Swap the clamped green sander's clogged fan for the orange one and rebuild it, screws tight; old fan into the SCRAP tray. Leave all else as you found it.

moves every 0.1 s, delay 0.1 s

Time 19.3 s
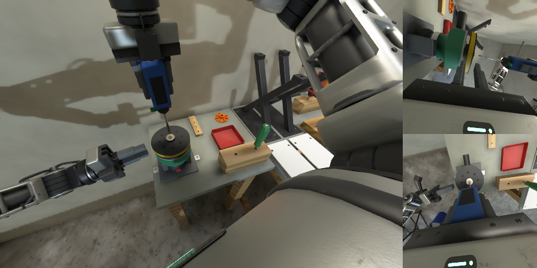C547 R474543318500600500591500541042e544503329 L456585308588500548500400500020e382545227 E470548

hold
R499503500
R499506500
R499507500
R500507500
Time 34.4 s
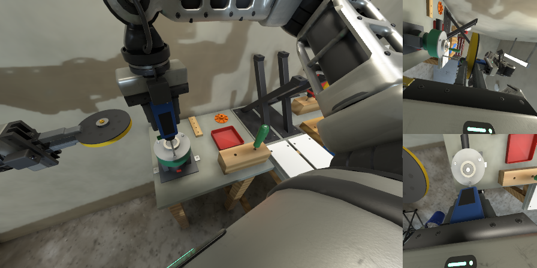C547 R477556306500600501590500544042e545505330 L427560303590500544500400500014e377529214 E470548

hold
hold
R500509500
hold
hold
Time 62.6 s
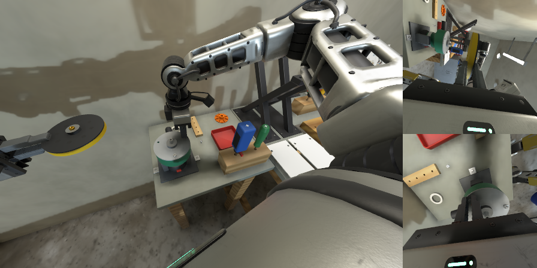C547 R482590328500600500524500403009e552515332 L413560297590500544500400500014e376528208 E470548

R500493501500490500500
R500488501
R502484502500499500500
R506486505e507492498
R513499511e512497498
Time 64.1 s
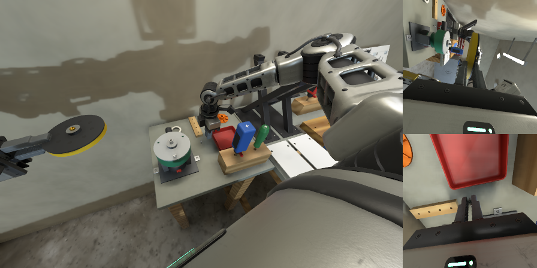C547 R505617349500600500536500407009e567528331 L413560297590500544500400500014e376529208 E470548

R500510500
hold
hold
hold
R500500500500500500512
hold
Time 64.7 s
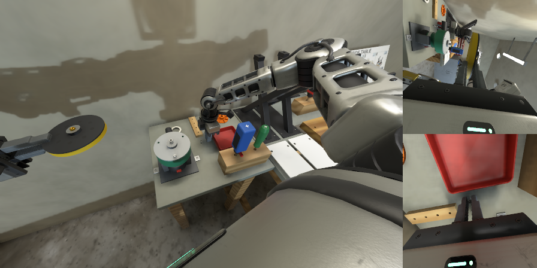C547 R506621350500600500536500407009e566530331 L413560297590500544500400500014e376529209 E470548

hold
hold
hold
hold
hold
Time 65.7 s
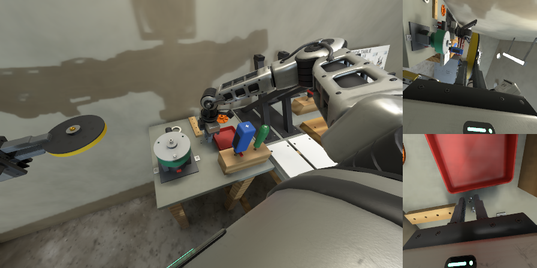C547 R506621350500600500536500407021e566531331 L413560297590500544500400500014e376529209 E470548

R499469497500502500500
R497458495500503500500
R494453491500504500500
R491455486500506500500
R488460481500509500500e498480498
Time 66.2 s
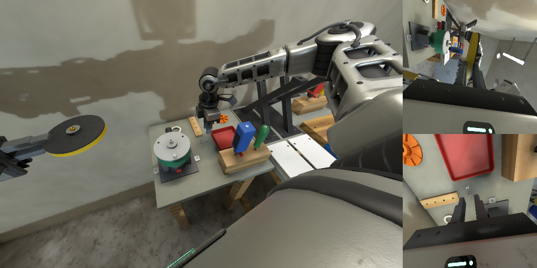C547 R504601346499600501531501405021e570523330 L413560297590500544500400500014e376529209 E470548

R485465476499512500500
R481472470499514500500
R477478465500516500500
R474484460500519499500
R471489456499521500500
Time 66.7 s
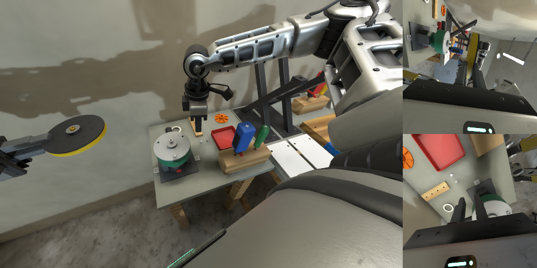C547 R494584330499600501505501400021e566514329 L413560297590500544500400500014e376529209 E470548

R470494453499522500500e462486503
R470500453500522500500
R477509464500517500500
R486517478499511501500
R494519491499506501500
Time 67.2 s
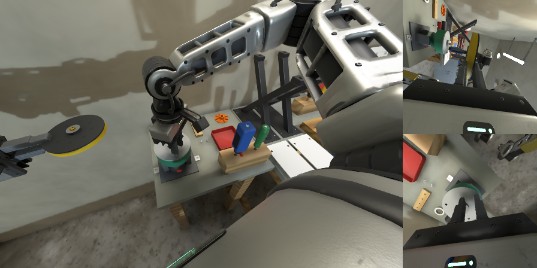C547 R480585308500600501470501405021e546508331 L413560297590500544500400500014e376529209 E470548

R499516497
R500509500
hold
hold
hold
R500499500500500500479
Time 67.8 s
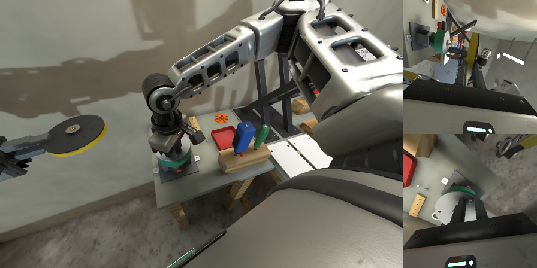C547 R479590306499600500467500406021e542512332 L413560297590500544500400500014e376529209 E470548

hold
hold
hold
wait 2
R500500501501492500500
R500498501501485500500
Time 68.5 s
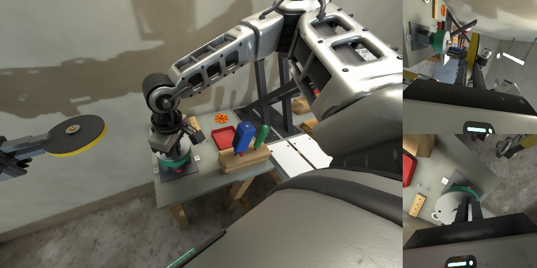C547 R479590306499600500468500405009e542512332 L413560297590500544500400500014e376529209 E470548

R500492500500489500500
R501487500
R505483502
R511484504
R523495509
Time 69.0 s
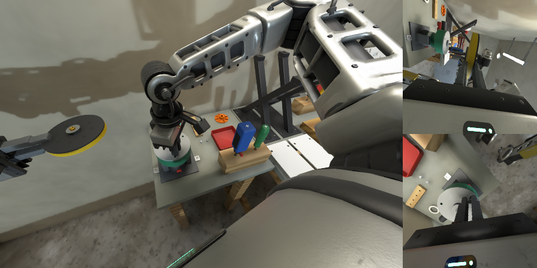C547 R480584307499600500480500402009e545510331 L413560297590500544500400500014e376529209 E470548

R535508514e538505498
R540517520e543510496
R539521527e544515494
R530522536e533516494
R519523543
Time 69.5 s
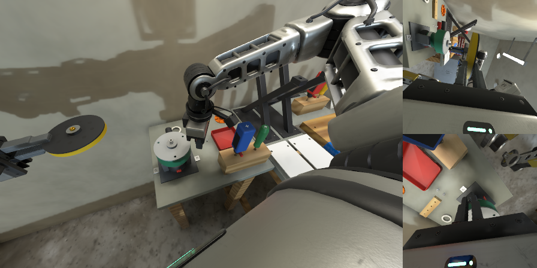C547 R499591318499600500480500402009e565514330 L413560297590500544500400500014e376529209 E470548

R510527543
R506532538
R503539527
R501544516
R499540507e488514505
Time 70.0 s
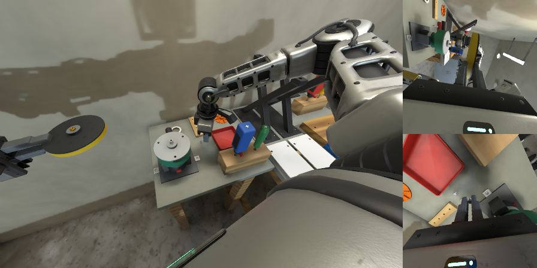C547 R503609338500600500480500402009e569523330 L413560297590500544500400500014e376529209 E470548

R499531502
R500519500
R500510499
R500504499
hold
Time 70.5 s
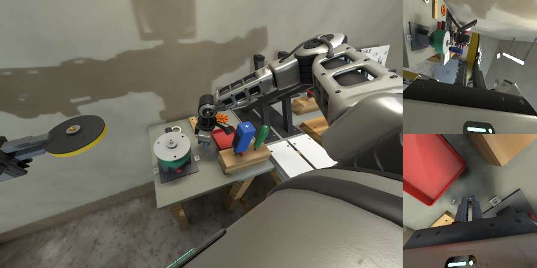C547 R503621339499600500480500402009e564529331 L413560297590500544500400500014e376529209 E470548

R500500500
hold
R500500500500500500512
hold
hold
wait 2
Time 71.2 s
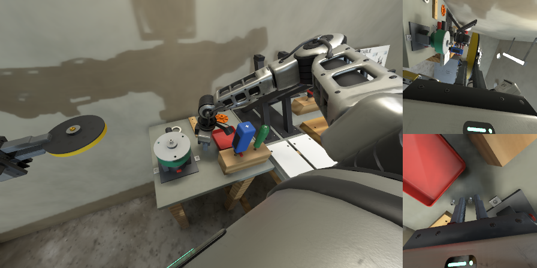C547 R503621339499600500480500402021e564529332 L413560297590500544500400500014e376529209 E470548

hold
hold
hold
hold
hold
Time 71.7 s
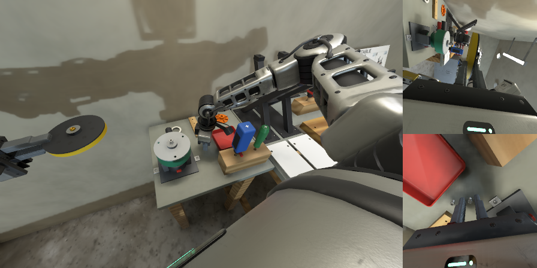C547 R503621339499600500480500402021e564529332 L413560297590500544500400500014e376529209 E470548

hold
hold
hold
hold
hold
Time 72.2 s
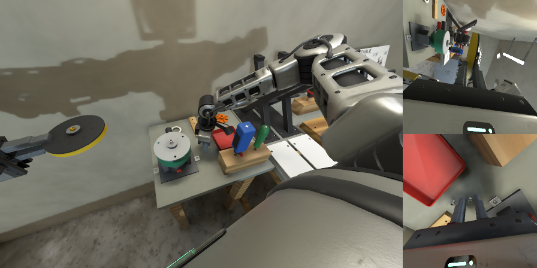C547 R503621339499600500480500402021e564529332 L413560297590500544500400500014e376529209 E470548

hold
R500492500
R500482500
R500467500
R499455499
R495449497500499499500
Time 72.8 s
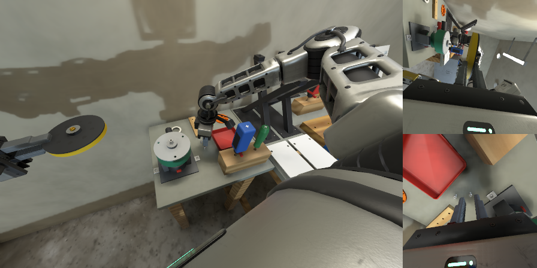C547 R503611339499600501480500402021e567525331 L413560297590500544500400500014e376529209 E470548

R491448494e499477497
R484453490500498500500e494476498
R478459486500497500529
R472466481500496500500
R466473477499495500500
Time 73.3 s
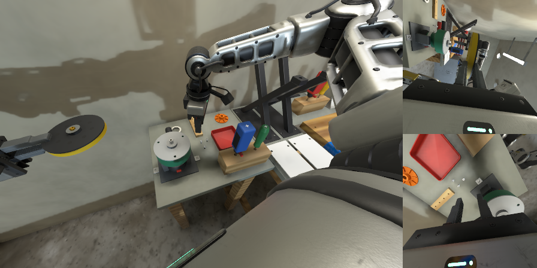C547 R495584333500600501484501401048e566513329 L413560297590500544500400500014e376529209 E470548

R460480473499494500500
R458488472500494500500
R466503477500495500500
R477516485500497500500e471501501
R489526493
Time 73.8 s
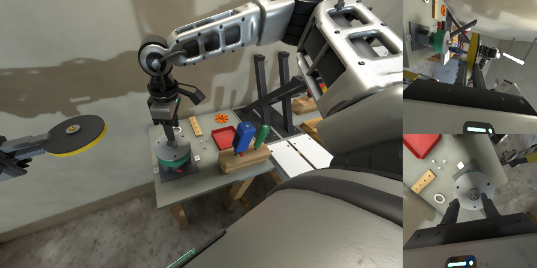C547 R475579319500600500494500400050e546508331 L413560297590500544500400500014e376529209 E470548

R496530498
R499524499
R500514500
R501506500
hold
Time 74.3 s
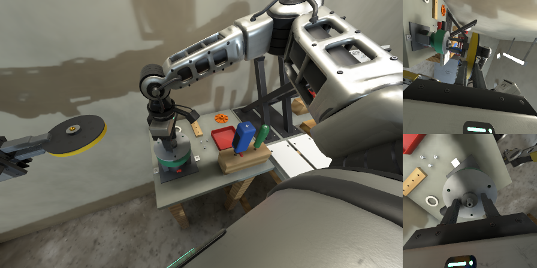C547 R473591318500600501495501400050e540513332 L413560297590500544500400500014e376529209 E470548

R500500500
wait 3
R500500501500500500460
R500500501500500500460
R500500500500500500467
hold
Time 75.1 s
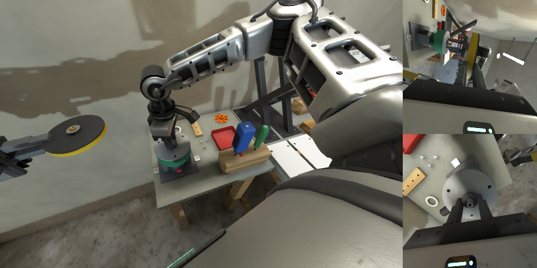C547 R473591318500600500495500400033e540513332 L413560297590500544500400500014e376529209 E470548

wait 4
R500492500
R500483500
R500474500
R500467500
R501463500
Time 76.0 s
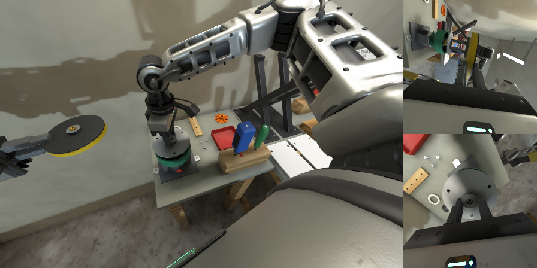C547 R473584318500600501495501400033e541510331 L413560297590500544500400500014e376529209 E470548

R501463501
R501466501
R502469502
R503473504500499500500e505487495
R504477506
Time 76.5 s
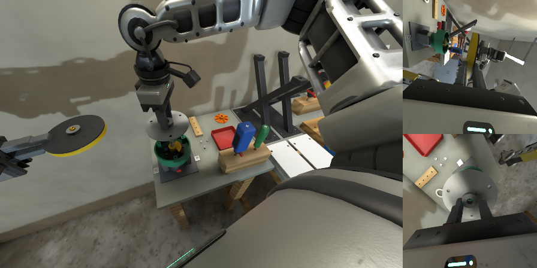C547 R474565319500600501495501400033e545502329 L413560297590500544500400500014e376529209 E470548

R506481508500499500500
R508485510
R510489513500498500500
R514494517500497500500
R519502524500497500500
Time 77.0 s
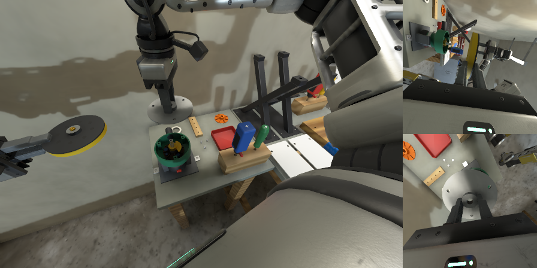C547 R477555324500600500498500400033e550499327 L413560297590500544500400500014e376529209 E470548

R524511530500496499500
R525521535500495499500
R521528538500495500500
R508532537500494500500e502515504
R492533535501494500500
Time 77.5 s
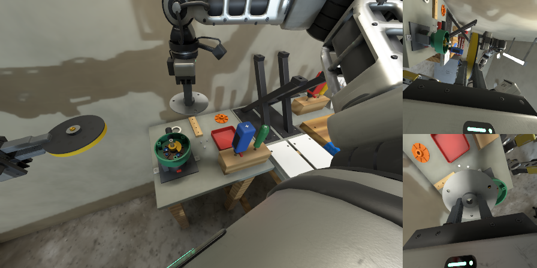C547 R489563341500600500506500400033e560507329 L413560297590500544500400500014e376529209 E470548

R475533532501494500500
R464534530501495500500
R462537526501495500500
R466541521501496501500
R473545517501497501500
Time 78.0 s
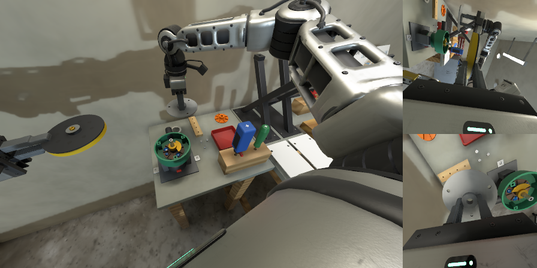C547 R476582358501600500517500401033e543517333 L413560297590500544500400500014e376529208 E470548

R478548513500497501500
R484551509
R490550505501499500500
R494541502
R497530500
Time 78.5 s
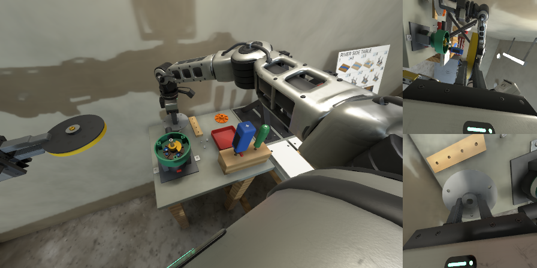C547 R467609365501600500521500402033e526533331 L413560297590500544500400500014e376529208 E470548

R499519499
R499511499
R500507500
R500505500
R499503500
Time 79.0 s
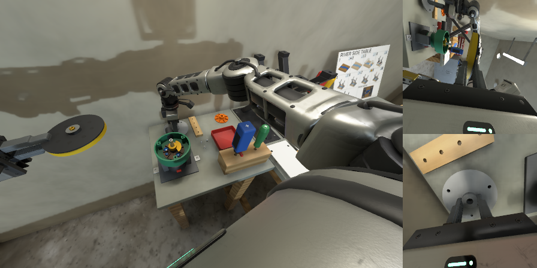C547 R466620365500600501521501402033e523540330 L413560297590500544500400500014e376529208 E470548

hold
R500500499
hold
hold
R500500500500500500518
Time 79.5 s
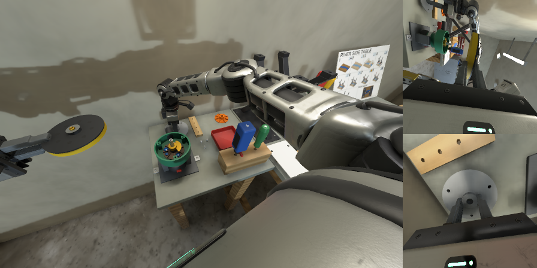C547 R466621365500600501521501402033e523540329 L413560297590500544500400500014e376529208 E470548

hold
hold
hold
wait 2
R500492500
R500483499
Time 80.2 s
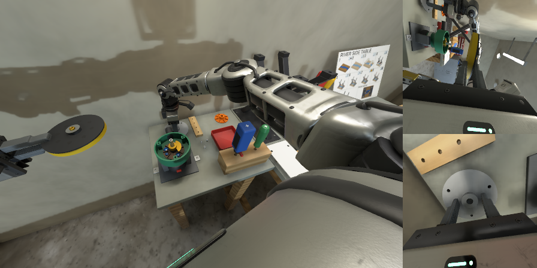C547 R466621365500600501521501402051e523540329 L413560297590500544500400500014e376529208 E470548

R503469497e512476505
R507459492500499500490
R513455482
R519458472499498500500
R523461464499497500500
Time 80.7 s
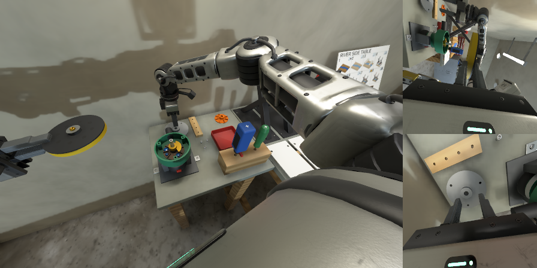C547 R469604361500600501522501402041e532528333 L413560297590500544500400500014e376529209 E470548

R523463459499497500500
R516464456500497500500
R507465455500497500500
R496466454499497499500
R489471455499497499500e490479495
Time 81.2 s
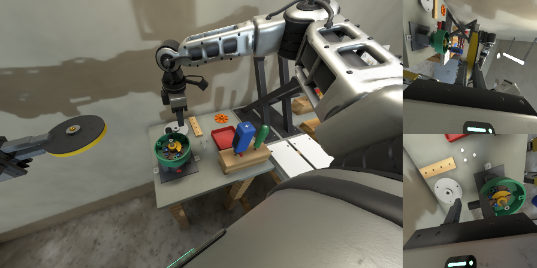C547 R478583339499600501528502404041e549514332 L413560297590500544500400500014e376529209 E470548

R487484461499497499500
R489500469499498500500
R492519479
R495533487500499500500
R497538494
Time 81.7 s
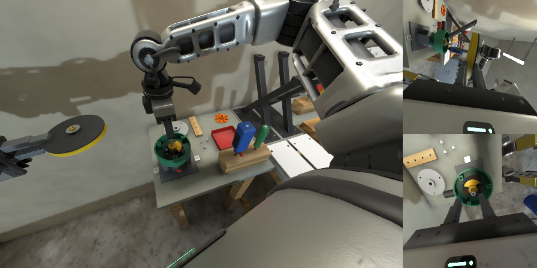C547 R473578320500600501532501405041e543509331 L413560297590500544500400500014e376529209 E470548

R499534498
R500524500
R500514501
R500506501
R500502500
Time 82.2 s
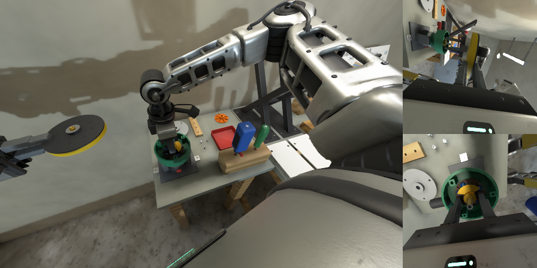C547 R472594318500600501532501405041e539517332 L413560297590500544500400500014e376529208 E470548

hold
hold
R500500499499500500500
R500500499499500500460
hold
hold
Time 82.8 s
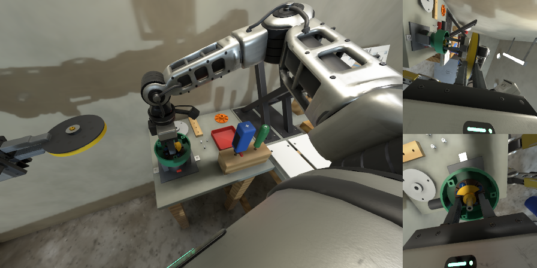C547 R472594318500600500532500405029e540517333 L413560297590500544500400500014e376529209 E470548

hold
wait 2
R500493500
R500484500
R500474500
R501468500
